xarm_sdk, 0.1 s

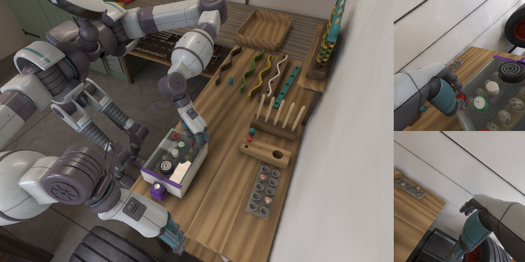R 751 -485 284, -1 0 -100, 100 0 -1, 119, tips 21 -14 152, 30 130 154, 6 130 155. L 663 -90 115, 5 -1 -100, -96 27 -5, 11, tips 21 -42 152, 33 -74 155, 6 -72 154. Base. Camera 930 -586 880, -29 56 -78, 90 44 -2
right.set_servo_cartesian([750.7, -484.6, 283.7, -179.6, 0.2, 90.1])
right.set_gripper_position(850)
right.move_thumb(21.3, -13.6, 151.9)
right.move_index(29.9, 129.6, 153.6)
right.move_middle(5.8, 130.3, 154.5)
left.set_servo_cartesian([662.7, -89.5, 114.6, -177.2, 0.4, -105.4])
left.set_gripper_position(77)
left.move_thumb(20.9, -41.7, 152.0)
left.move_index(32.8, -73.6, 154.6)
left.move_middle(6.5, -72.3, 154.0)
base.move(0.0, 0.0, 0.0)

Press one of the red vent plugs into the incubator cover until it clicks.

right.set_servo_cartesian([750.5, -484.3, 283.6, -179.5, 0.3, 90.1])
right.move_thumb(21.2, -13.5, 151.9)
right.move_index(30.0, 129.5, 153.6)
right.move_middle(5.7, 130.2, 154.5)
left.set_servo_cartesian([662.6, -89.2, 114.5, -177.3, 0.6, -105.2])
left.set_gripper_position(4)
left.move_thumb(26.5, -77.4, 136.3)
left.move_index(29.8, -52.6, 146.2)
left.move_middle(7.0, -54.0, 144.9)
base.move(-0.1, -0.1, 0.0)
